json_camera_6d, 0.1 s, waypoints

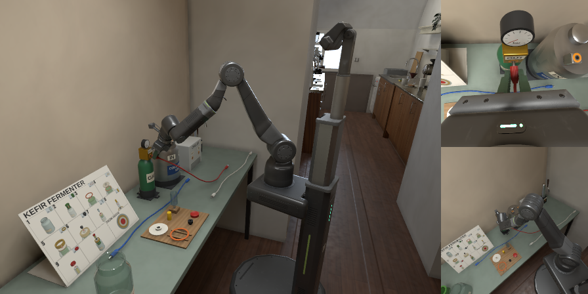R -333 44 1443, -46 66 59, 33 -49 81, 16. Base. Camera 1593, 1 -93 -36
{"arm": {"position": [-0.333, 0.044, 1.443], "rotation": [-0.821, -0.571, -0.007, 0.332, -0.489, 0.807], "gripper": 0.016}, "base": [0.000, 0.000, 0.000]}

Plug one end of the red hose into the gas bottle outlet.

{"arm": {"position": [-0.347, 0.041, 1.446], "rotation": [-0.819, -0.573, -0.022, 0.319, -0.487, 0.813], "gripper": 0.000}, "base": [0.000, 0.000, 0.000]}
